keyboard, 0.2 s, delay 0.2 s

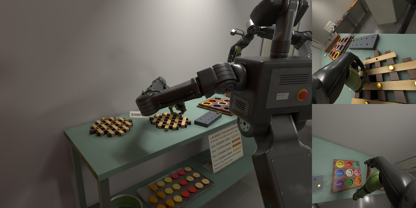R 476 156 1261, 0 100 1, -22 -1 98, 96, tips 15 -12 123, 21 106 124, 4 106 125, -13 107 122, -28 104 102. L 130 452 1131, 3 100 2, -99 4 -13, 2, tips 19 -33 107, 18 -57 109, 6 -45 63, -10 -43 56, -22 -42 51. Base. Camera 484, 0 32 95, 100 0 0

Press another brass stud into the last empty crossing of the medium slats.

L> a1 f9 x2
